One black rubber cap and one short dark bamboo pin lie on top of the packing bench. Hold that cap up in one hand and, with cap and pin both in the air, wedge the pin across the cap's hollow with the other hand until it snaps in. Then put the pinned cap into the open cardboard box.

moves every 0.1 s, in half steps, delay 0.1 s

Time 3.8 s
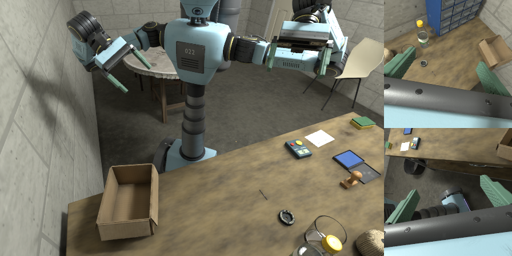C541 R455583402571568481443539427110e389591464 L565555364473561425407505537110e631571427

hold
R500504500 L500504500
R500516500e500516500 L500516500e500516500
R500532500e500534500 L500534500e499534498
R500546500e500544500 L500546500e501544502
R500554500e499548503 L500552500e505544507
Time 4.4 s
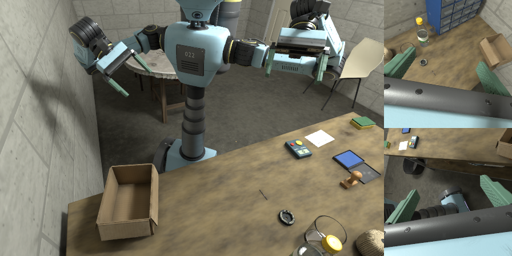C541 R455588402571568481443539427110e389595464 L565560364473561425407505537110e631574427

R500548500e499546503 L500546500e502542506
R500540500e500542500 L500542500e500542500
R500540500e500540500 L500540500e499542498
R500540500e500540500 L500540500e499540498
R500538500e500538500 L500538500e500540500
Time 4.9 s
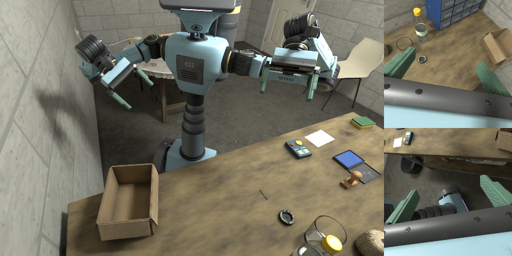C541 R455601402571568481443539427110e389607465 L565573364473561425407505537110e632586428

R500536500e501538497 L500536500e499538498
R500528500e500534496 L500528500e495538493
R500514500 L500514500e494522492
hold
hold
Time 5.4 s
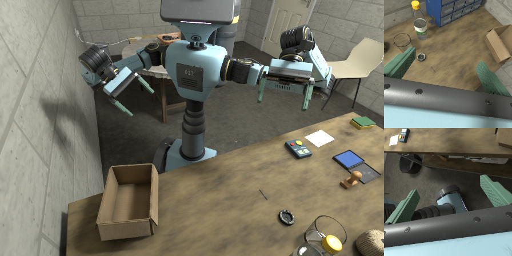C541 R455607402571568481443539427110e389616464 L565580364473561425407505537110e631596427

hold
hold
L505520487503490501497
L512538471506478504492
L516558454509468505500
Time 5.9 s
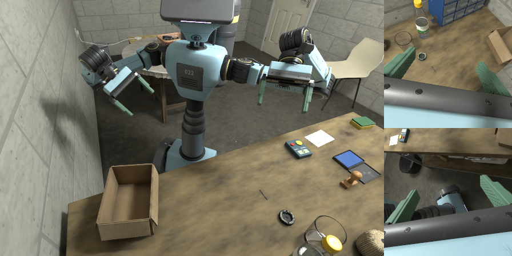C541 R455607402571568481443538427110e389616464 L566583362477562425405504532103e631596427

L519572447511460506495
L522578443513454505500
L522578443513454505495
L520578444513454505500
L522578443513454505495
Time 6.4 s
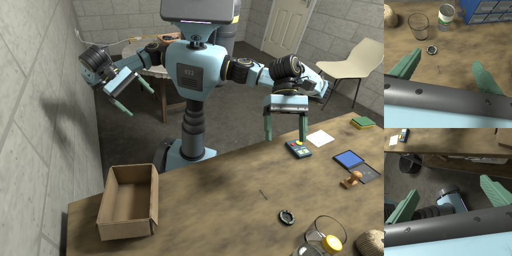C541 R455608402571568481443538427110e389616464 L571603347503570429400497494092e627599421

L520580444511454506500
L521580446511454506495
L519578447513456505500
L519578447513456505495
L519582451511454506500
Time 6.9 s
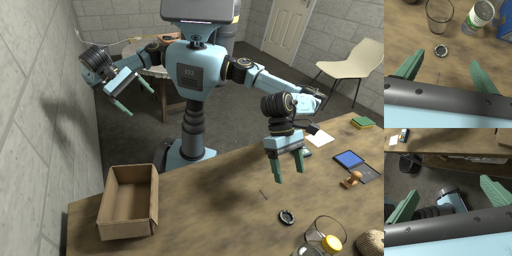C541 R455608402571568481443538427110e389616464 L577625332527579445413496451077e617604410

L520584455511454506500
L521584461513456505500e449518467
L520582470513460505500e450516469
L518568480509468505500
L514554488503478503500
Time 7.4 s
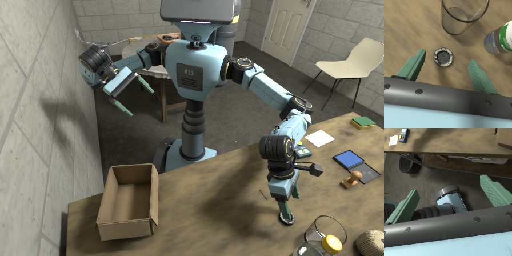C541 R455608402571568481443538427110e389616464 L583648321541586469440500420077e603610400

L511538491501490502500
L507526495
L504512498
L502504499
hold
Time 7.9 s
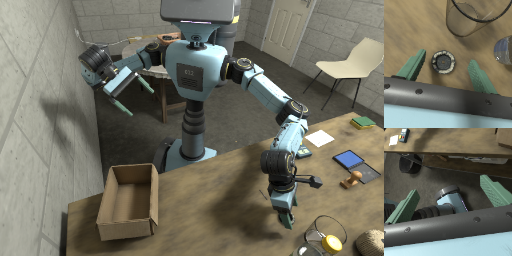C541 R455608402571568481443539427110e389616464 L585655320542587472446500416077e600613399

hold
L502514504500502500493
L503528507500504500489
L504532505
L501526502500502500500
L498518501
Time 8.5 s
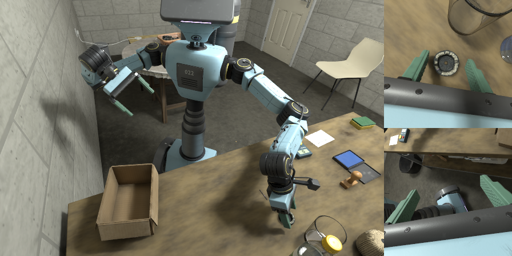C541 R455608402571568481443539427110e389616464 L586660321541586472444500417066e602615400

L500512500
hold
L500502500500500500497
L498500501500500500477
hold
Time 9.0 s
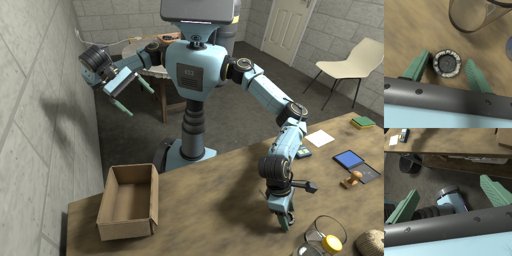C541 R455608402571568481443539427110e389616464 L586663321541586472444500417063e602616400

L500500500
hold
hold
hold
R506502489496500500497 L500480500500500500496
R514504477494500500492 L498458501
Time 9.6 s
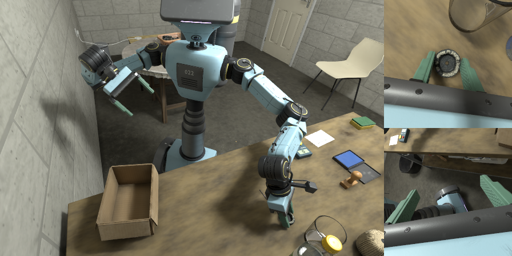C541 R455608402571568481443539427110e389616464 L585663321541586472444500417046e602616400

R522506465491500499500 L491432504
R527508456487502499494 L481416506501504502500
R531510450483502501500 L454420510500524504500
R533510445481502501495 L430432514499544509500
R534510442482502499500 L414452518498552512500
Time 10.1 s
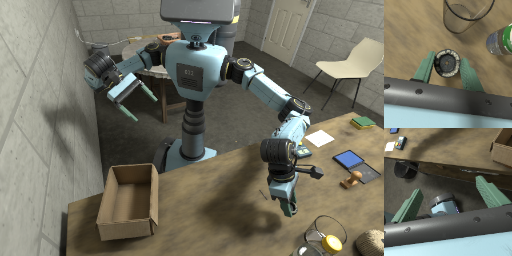C541 R461610392571566473443530424096e394617459 L580645322537587468437498422045e602610399

R536510441482502499494 L401466522498552512500e509488505
R534510442480502500500 L396480526498552512500
R534510442480502500494 L394484527498554512500
R535512444482502499500 L394486527498554512500
R535512444483502501494 L392488528498554512500
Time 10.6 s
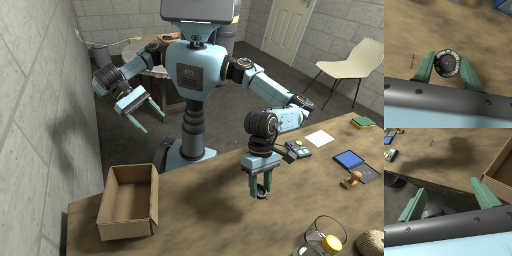C541 R471612376570560461442517420079e402619452 L553636329509589455408489462045e603608400

R536514446483502501500 L392486528499554513500
R539512447480502500497 L395486529499552513500
R537516450482502499500 L396484531498552512500
R537516454485502500500 L394484531498554512500
R532516463489502500500 L397484532498552512500
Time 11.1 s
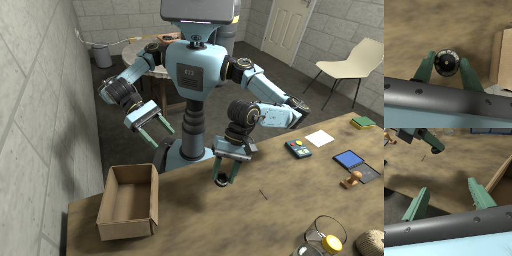C541 R481616361570552451441504419070e412621446 L524632337476587458403479511045e597610397

R527516471 L403486532498550512500
R522516480 L416488527498544510500
R520512485 L435490521499534509500
R515510489 L454492515500524506500
R510506494 L468494511500516504500
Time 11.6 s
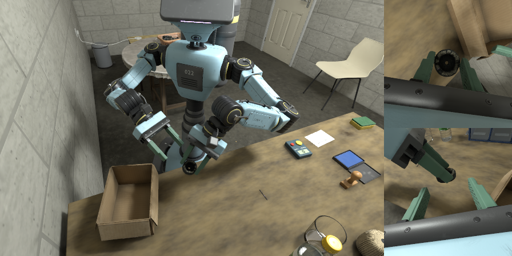C541 R488621353569550448440500420070e419622442 L500628344452583472419470551045e586611393

R505504496 L483496507
Le502492499
R500500500 L502500499500500500500
hold
R501500497500500500494
